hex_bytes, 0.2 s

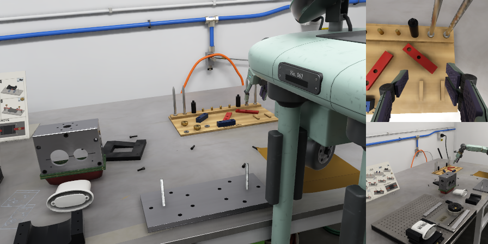R 290 418 1395, -5 90 44, 97 -7 25, 65. Base. Camera 516, -2 35 94, 100 6 0

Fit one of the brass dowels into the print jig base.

A016E781984672D828C14800800800
